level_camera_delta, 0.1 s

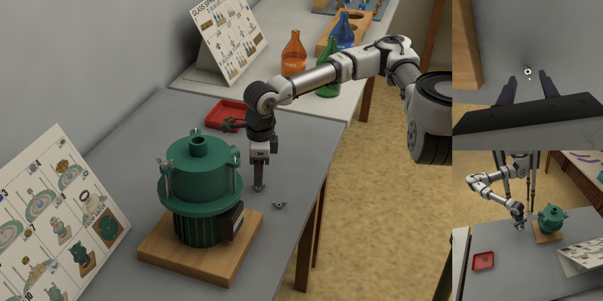R 72 792 1030, -1 100 1, 5 -1 100, 46. Base. Camera 845, -1 57 82, 100 1 0

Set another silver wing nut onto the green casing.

R501505501
